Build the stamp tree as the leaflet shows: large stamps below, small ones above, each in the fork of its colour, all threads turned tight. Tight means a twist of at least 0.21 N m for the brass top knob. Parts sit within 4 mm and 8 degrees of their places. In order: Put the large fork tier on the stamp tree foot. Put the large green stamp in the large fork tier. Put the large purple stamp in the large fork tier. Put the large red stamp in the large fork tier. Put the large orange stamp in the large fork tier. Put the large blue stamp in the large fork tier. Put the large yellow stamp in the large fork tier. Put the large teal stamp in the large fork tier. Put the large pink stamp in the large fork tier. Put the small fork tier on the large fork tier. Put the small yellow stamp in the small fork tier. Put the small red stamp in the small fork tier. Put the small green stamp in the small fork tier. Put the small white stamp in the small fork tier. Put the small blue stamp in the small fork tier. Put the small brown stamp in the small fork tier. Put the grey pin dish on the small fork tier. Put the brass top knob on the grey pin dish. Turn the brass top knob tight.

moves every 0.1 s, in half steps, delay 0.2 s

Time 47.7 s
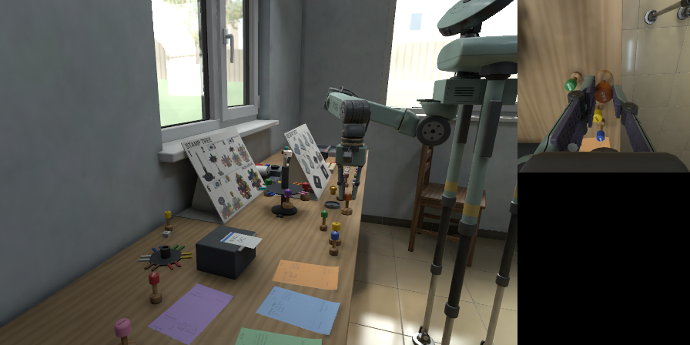C515 R569573484500600500592500461023e579509574

R487466532500494500500
R485472539502492500500
R481480548502488500500
R478488559500486500500
R473492573500484500500
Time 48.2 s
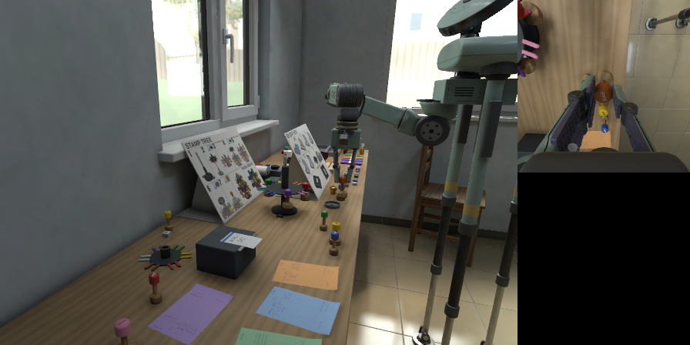C515 R565564495500600500595500470023e584507582

R467494589500480500500
R463496600500478500500
R460496605500476500500e542528562
R460494605502476500500e543524555
R462494602502478500500e543520549
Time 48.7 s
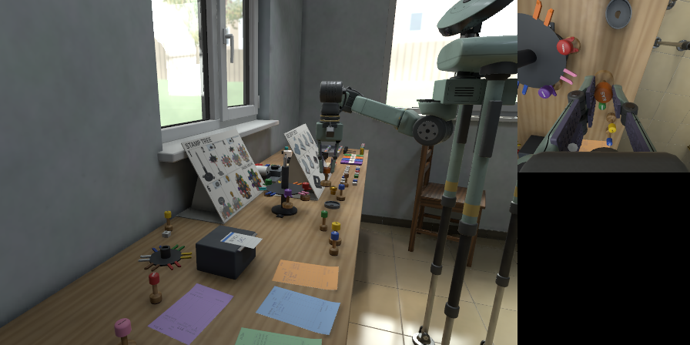C515 R556562518500600499599500487023e594512600

R463494600502478501500
R463496598502476501500
R468496586500480500500e538490528
R477496564500486500500e531474517
R485496539502492501500
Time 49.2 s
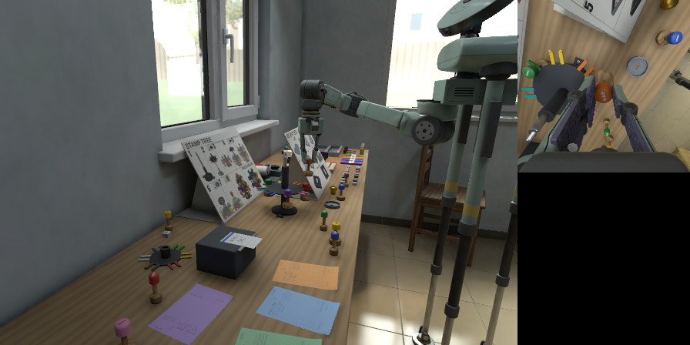C515 R546561544500600499600500507023e606516611

R494500516
hold
R500500500
hold
R500512498
R500532498
